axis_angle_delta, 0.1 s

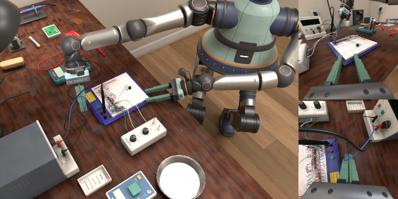R 544 -599 46, 49 22 -85, 50 -87 7, 1. L 418 -378 20, 22 -93 -28, -97 -23 0, 36. Camera 1093 -276 817, -63 -9 -77, -17 98 2

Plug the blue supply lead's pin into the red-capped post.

right position: -0.5 0.1 0.4; rotation: 0.65 -0.75 0.05 9.2; gripper: 0.0
left position: 0.1 0.2 -1.4; rotation: 0.88 0.42 0.20 2.3
